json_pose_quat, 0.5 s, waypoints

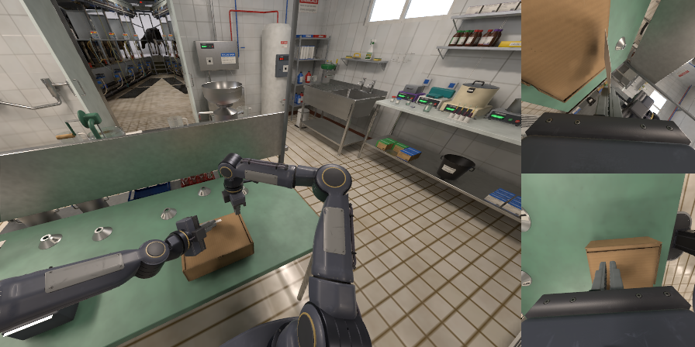R 523 -151 991, 0 0 -100, -100 0 0, 6. L 478 -43 1019, 54 -71 -45, 64 0 76, 0. Base. Camera 52 -38 1544, 72 -34 -61, -42 -91 0
{"right": {"position": [0.523, -0.151, 0.991], "rotation": [0.000, 0.705, -0.709, 0.001], "gripper": 0.006}, "left": {"position": [0.478, -0.043, 1.019], "rotation": [0.524, 0.706, 0.476, 0.027], "gripper": 0.000}, "base": [0.000, 0.000, 0.000]}

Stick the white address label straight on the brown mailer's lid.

{"right": {"position": [0.526, -0.111, 0.979], "rotation": [-0.055, 0.703, -0.707, -0.052], "gripper": 0.008}, "left": {"position": [0.460, -0.042, 0.974], "rotation": [0.524, 0.706, 0.476, 0.026]}}
